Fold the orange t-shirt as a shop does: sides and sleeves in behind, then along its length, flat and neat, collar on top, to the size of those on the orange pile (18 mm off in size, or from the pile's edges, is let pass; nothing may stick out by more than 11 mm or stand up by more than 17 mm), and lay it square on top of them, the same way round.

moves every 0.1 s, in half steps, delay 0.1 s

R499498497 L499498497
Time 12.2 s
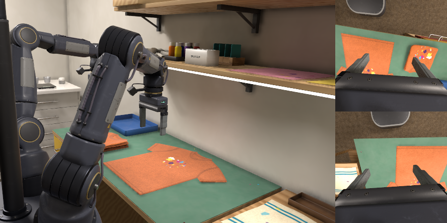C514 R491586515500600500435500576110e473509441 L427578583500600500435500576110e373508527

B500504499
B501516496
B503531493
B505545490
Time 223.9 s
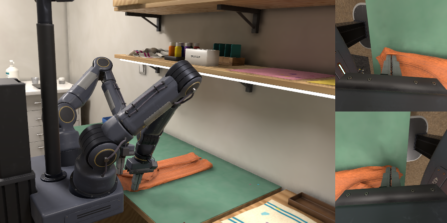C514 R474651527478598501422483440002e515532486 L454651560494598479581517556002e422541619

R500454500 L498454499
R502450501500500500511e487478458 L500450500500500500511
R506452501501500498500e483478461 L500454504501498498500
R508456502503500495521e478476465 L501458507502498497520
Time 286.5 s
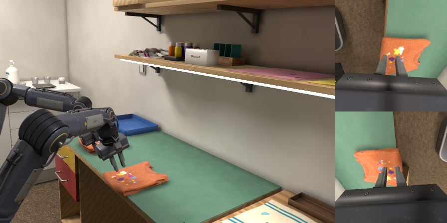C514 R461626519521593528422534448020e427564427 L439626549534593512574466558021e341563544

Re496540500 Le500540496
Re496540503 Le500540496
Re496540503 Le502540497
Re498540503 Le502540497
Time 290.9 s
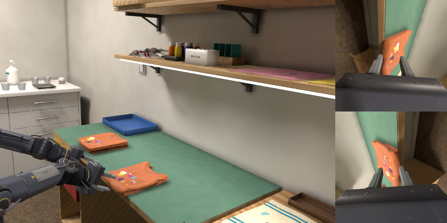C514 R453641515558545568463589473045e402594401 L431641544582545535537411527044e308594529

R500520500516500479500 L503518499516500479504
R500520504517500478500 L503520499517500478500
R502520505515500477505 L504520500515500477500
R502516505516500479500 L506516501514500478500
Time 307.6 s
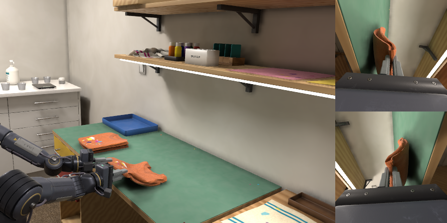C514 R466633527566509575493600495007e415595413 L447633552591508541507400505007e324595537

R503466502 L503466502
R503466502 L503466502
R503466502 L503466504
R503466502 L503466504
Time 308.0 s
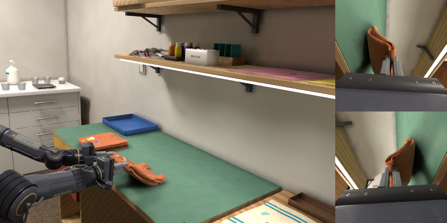C514 R466626528566509575493600495007e413595412 L448626553591508541507400505007e322595535

R503466502 L503466502
R503466502 L503468502
R505466503 L504468505
R507466504 L506466506
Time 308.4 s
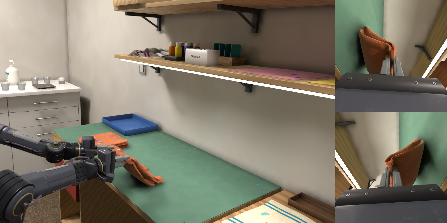C514 R468619529566509575493600495007e411594411 L449619554591508541507400505007e320594534

R506466506 L507466504
R506466506 L505466503
R507468504 L506468506
R507468504 L506468506
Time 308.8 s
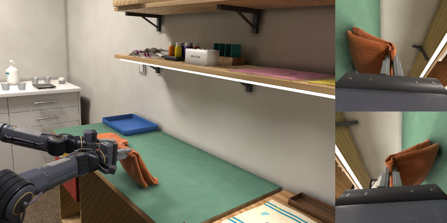C514 R469613530566509575493600495007e411594411 L451613555591508541507400505007e320594534

R506466506 L508466507
R508468507 L508466507
R509468505 L509468505
R509468505 L509468505
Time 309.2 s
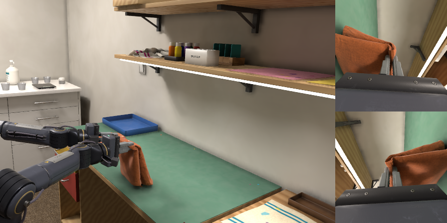C514 R472605532566509575493600495007e411594412 L453605557591508541507400505007e322594534

R508466507 L508468507
R509468508 L509470508
R511470509 L509470508
R511470509 L511470509
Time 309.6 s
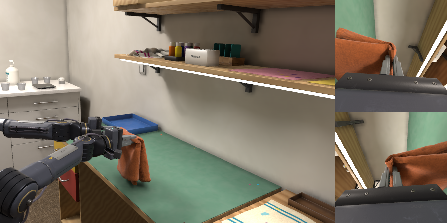C514 R474599533566509575493600495007e413594414 L455599558591508541507400505007e324594535

R511470509 L511470509
R511470509 L511470509
R511472509 L511470509
R512474507 L511474509
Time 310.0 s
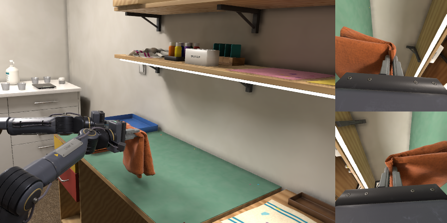C514 R476594535566509575493600495007e414595416 L458594560591508541507400505007e326594535

R514476508 L511476509
R512478507 L509478508
R508480507 L509480508
R506484506 L509484505
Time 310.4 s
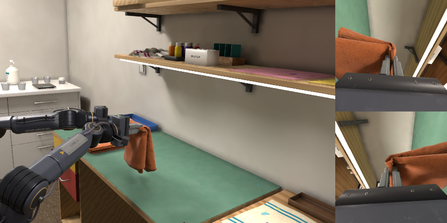C514 R479589537566509575493600495007e416595419 L461589562591508541507400505007e329595536

R506486506 L505486503
R503488502 L503490502
R503492499 L502494501
hold
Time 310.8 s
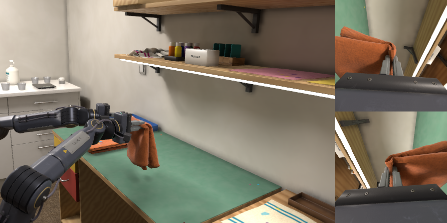C514 R481587538566509575493600495007e418596421 L462587563591508541507400505007e331595537

hold
hold
hold
hold
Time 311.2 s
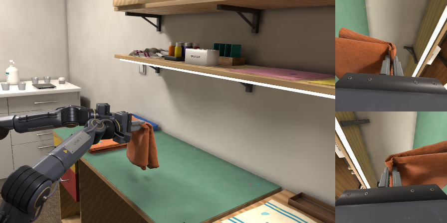C514 R481587538566509575493600495007e418596421 L462587563591508541507400505007e332596537

hold
hold
hold
R498498499
hold
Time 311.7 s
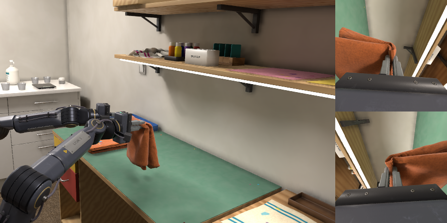C514 R481587538566509575493600495007e418596421 L462587563591508541507400505007e332596537

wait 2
L498498499 B501505500
B502512500
B503522500
B504530500
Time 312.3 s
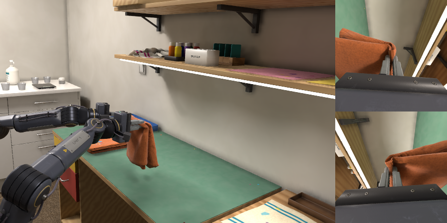C514 R480587541566509575493600495007e417596423 L461587566591508541507400505007e331596539

B505539500
B506546501
B507552501
B509559501
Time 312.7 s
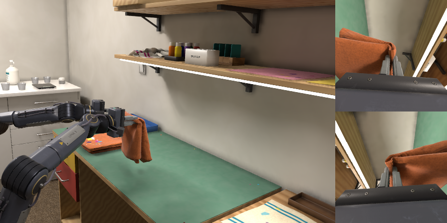C514 R471587557566509575493600495007e409596437 L452587582591508541507400505007e323596553

B509564500
B509566500
B510568501
B510569501
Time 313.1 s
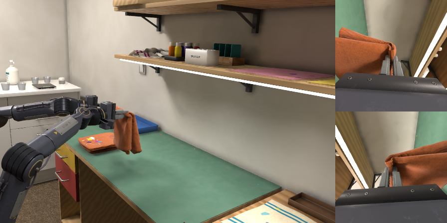C514 R457587582566509575493600495007e396596461 L439587607591508541506400505007e310596577

B510570501
B509568500
B510566500
L498498499 B509562501
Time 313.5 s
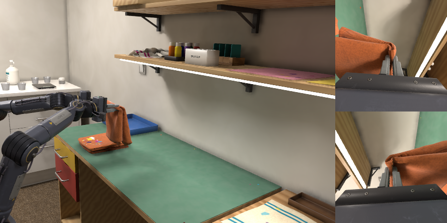C514 R443587609566509575493600495007e382596488 L424587633591508541506400505007e296596604

B508559501
B507553500
B507545500
B506537501
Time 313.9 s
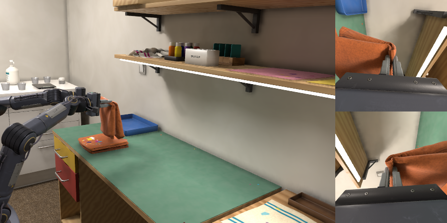C514 R431587631566509575493600495007e370596511 L412587655591508542506400505007e284596626

B504530501
B503521500
B502512500
hold
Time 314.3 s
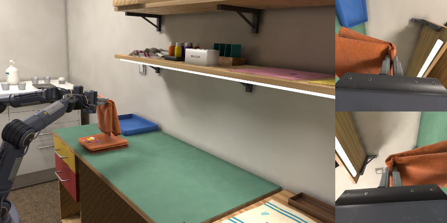C514 R426587641565509575493600495007e363596524 L407587666591508542506400505007e277596639

hold
hold
hold
hold
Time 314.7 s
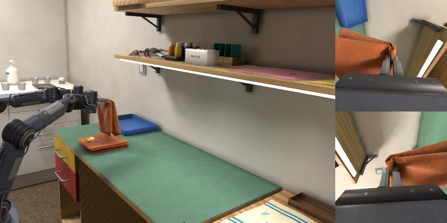C514 R426587641565509575493600495007e364596524 L407587666590508542507400505007e277596639

hold
hold
hold
R500498500 L500498500
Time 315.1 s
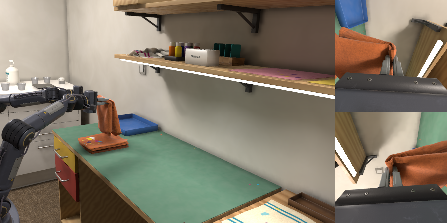C514 R426587641565509575493600495007e364596524 L407587666590508542507400505007e277596639

R503498502 L503498502
R507498504 L507498504
R510498506499500502500 L510498506499500502500
R514498508 L514500508
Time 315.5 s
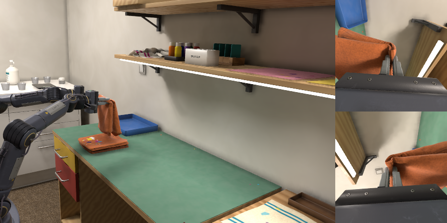C514 R428587642565509575492600494007e365596525 L409586667590509542507400505007e279596640

R517498510 L516500512499500502500
R518498513499500502500 L518498513499500502500
R518498513 L518498513
R517500510499502502500 L518500513499500502500
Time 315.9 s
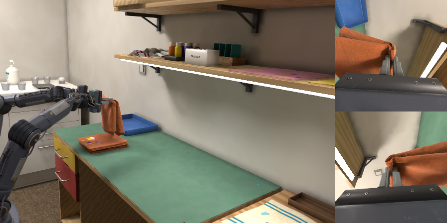C514 R431587645565511575491599494007e367598528 L412587669590510542508401506007e282597641

R517498510 L518500513
R518498513499500502500 L518500513499500502500
R518500513 L518500513498502503500
R518500513499500502500 L516498512
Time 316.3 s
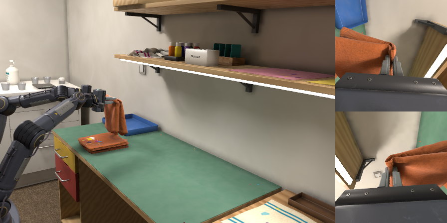C514 R436587647565512575490599493007e370599532 L417587672590512541510401507007e287599643

R516498512 L516500512497500501500
R517500510499500502500 L516500512
R517500510 L517500510499500502500
R516500512499502502500 L516498509499500502500
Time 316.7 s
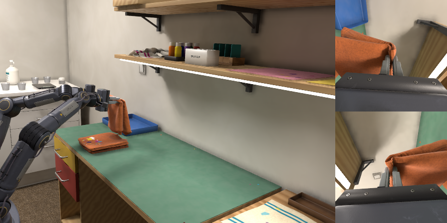C514 R440587650565514575488599492007e373602536 L421587675590514541511401509007e292601644

R515500511 L516500512499500502500
R514502512497500501500 L516502512499500502500
R515504511 L515506513498500503500
R515506511499500502500 L515508511
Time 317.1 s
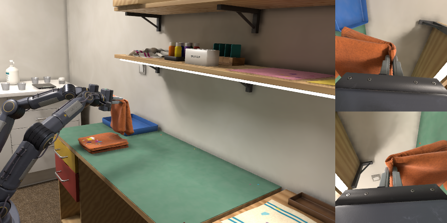C514 R444588653565516574487599490007e376605542 L425588678590516541513401510007e299604646

R515508511 L515508511499500502500
R515510511499500502500 L513510510499500502500
R513512510499500502500 L513512510
R509510508499500502500 L509512508499500502500
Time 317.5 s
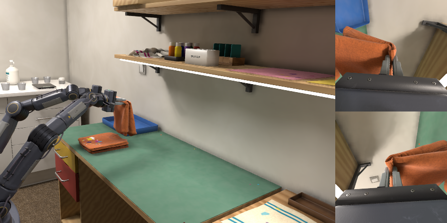C514 R447591656565517574486598489007e378607545 L429591681590518540514402511007e303607647

R509508505 L508510507
R505504503 L504504505
R502504501 L503502502
R500500500499500502500
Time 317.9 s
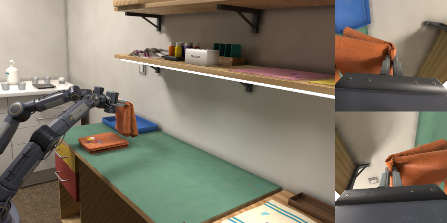C514 R449593657565518574485598489007e379608547 L430593682590518540515402511007e304608647

R498498499 L498498499
R497498501500500500500
hold
hold
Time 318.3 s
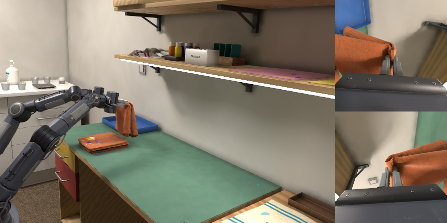C514 R449593657565519574485598489007e379608547 L430593682590518540515402511007e305608647

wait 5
R497500496 L497500498
R497502496 L497504498
R496508495 L495508497499500502500
R494514494 L494512494
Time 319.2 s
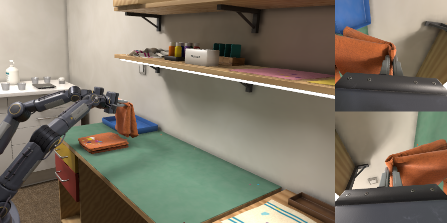C514 R449593657565519574485598489007e379608547 L430593682590518540515402511007e304608647

R492516493 L492516493
R491516492 L491518492
R489518491 L489518491
R487520490 L487518490
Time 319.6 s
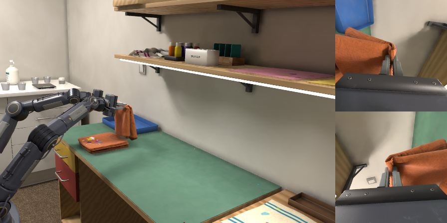C514 R447598655565519574485598489007e378606543 L428598681590519540516402511007e300606647

R485518489 L485518489
R482514487 L482516487499500502500
R481514485 L481514485
R480514487499500502500 L481512485
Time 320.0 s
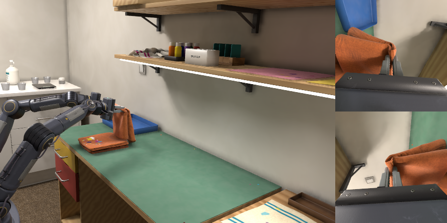C514 R444601653565519574485598489007e375603538 L425602678589520540516402512007e296603646

R480514487 L481514485
R478514486 L479514484497500501500
R479512484 L478514486
R479514484499500502500 L479514484
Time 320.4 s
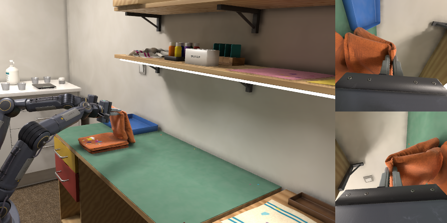C514 R440604650565519574484598488007e373601535 L422604676589520540516402513007e292601645

R479514484 L479514484
R481516485 L481516485
R483516486 L481514485
R480518487 L481518485
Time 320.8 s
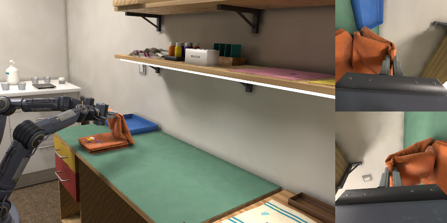C514 R436608647565520573483598488007e369599531 L417608672589520540517402513007e287599642

R480516487 L480516487
R482516487 L482518487499500502500
R483520486 L481518485
R481518485 L481518485
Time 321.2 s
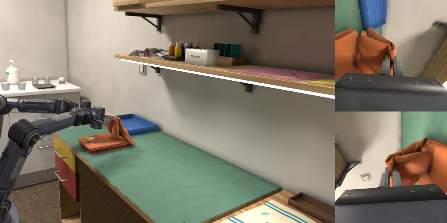C514 R432612644565520573483598488007e366597528 L413612669589521540517402513007e283597640

R482518487 L482518487
R482518487 L482518487
R484518488 L484518488
R484514488 L485514489
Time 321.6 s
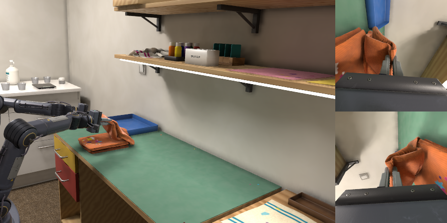C514 R429616642565520573483598488007e364596526 L410616667589521540517402513007e280596639

R487512490 L487514490
R489510491 L489512491
R492508493 L492508493
R496504495 L494504494
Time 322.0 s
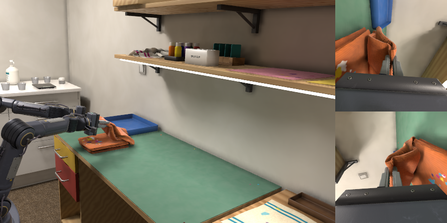C514 R426619640565520573483598488007e363596524 L408619666589521540517402513007e278596639

R497502498
hold
R498498499
hold
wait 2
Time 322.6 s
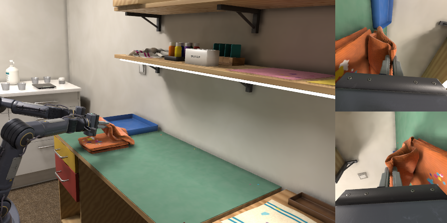C514 R426619640565520573483598488007e363596524 L408619665589521540517402513007e278595638

R497500498 L497500498
R495502497 L495502497
R493502496 L493504496
R492504493 L493506496
R492506493 L492506493
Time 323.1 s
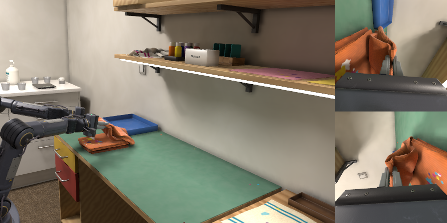C514 R425620640565520573483598488007e362595523 L407620665589521540517402513007e277595638

R492506493 L492506493
R492506493 L492506493
R492506493 L492508493
R492508493 L492508493
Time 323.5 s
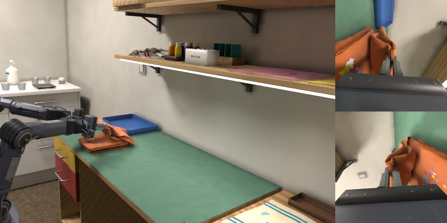C514 R424622638565520573483598488007e362595522 L405622664589521540517402513007e276595638

R491508495 L491506495503500499500
R491506495 L491506495
R492504493 L491508495500500500500
R492506493 L491506495
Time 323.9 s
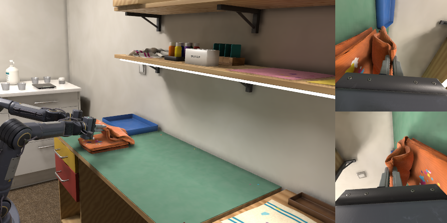C514 R422624637565520573483598488007e361595521 L404624662589520540517402512007e275595638

R492508493 L492506493
R492506493 L492508493
R492506493 L491508495
R491506495 L491506495
